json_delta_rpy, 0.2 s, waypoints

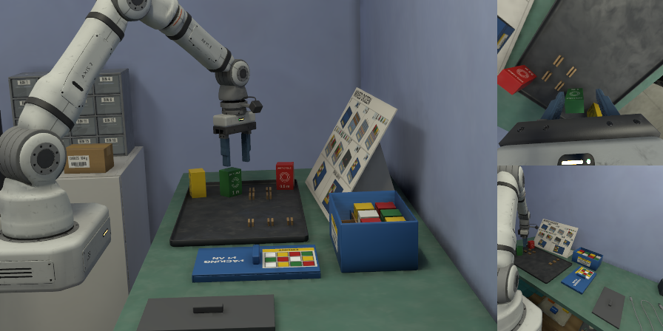R 454 420 110, 0 -1 -100, -67 -74 1, 60. Base. Camera 572 -1500 520, -4 98 -22, 100 4 -4

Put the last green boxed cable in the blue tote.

{"arm": {"position": {"x": -14.9, "y": 30.9, "z": -1.8}, "rotation": {"roll": 0.8, "pitch": -0.1, "yaw": -2.4}}, "base": {"forward": 0.1, "left": 0.1, "turn_left": 0.0}}
